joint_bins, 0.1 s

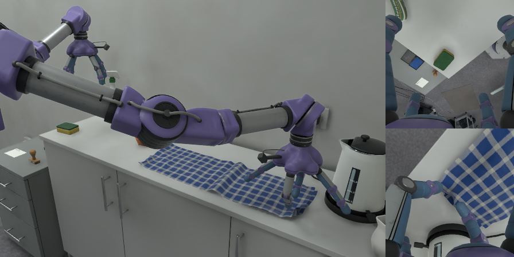R joints 39 52 37 73 -109 4, 507 -818 65, 0 0 -100, 99 -14 0, 42, tips 0 -31 179, 146 0 158, 0 31 179, -146 0 157. L joints 64 -6 54 71 -164 159, 753 194 274, 0 0 -100, -16 -99 0, 195, tips 0 110 179, 110 0 179, 0 -110 179, -110 0 179. Camera -331 -893 600, 84 41 -37, 44 -90 0

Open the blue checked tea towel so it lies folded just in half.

130 128 125 127 130 140 54 128 128 128 128 128 128 128 128 128 128 128 128 128 128 128 128 127 128 255 128 128 128 128 128 128 128 128 128 128 128 128
